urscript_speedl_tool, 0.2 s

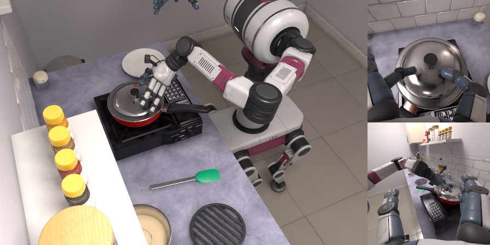R -33 798 1231, 0 7 -100, -100 0 0, 126, tips 0 -75 145, 23 74 147, 0 74 147, -23 74 147. L -157 970 963, -74 65 -18, -17 8 98, 47, tips 0 33 131, 23 -103 129, 0 -31 131, -23 -103 129. Camera 1176, 0 77 64, 100 0 0

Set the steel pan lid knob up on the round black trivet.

speedl(in_tool([0.000, 0.000, 0.000, 0.00, 0.00, 0.00]), a=5) # right
rq_move(0) # right
set_thumb([0.000, 0.000, 0.000]) # right
set_index([0.000, 0.000, 0.000]) # right
set_middle([0.000, 0.000, 0.000]) # right
set_ring([0.000, 0.000, 0.000]) # right
speedl(in_tool([-0.003, 0.004, 0.100, -0.06, 0.03, -0.01]), a=5) # left
rq_move(171) # left
set_thumb([0.000, 0.000, 0.000]) # left
set_index([0.000, 0.000, 0.000]) # left
set_middle([0.000, 0.018, -0.001]) # left
set_ring([0.000, 0.000, 0.000]) # left
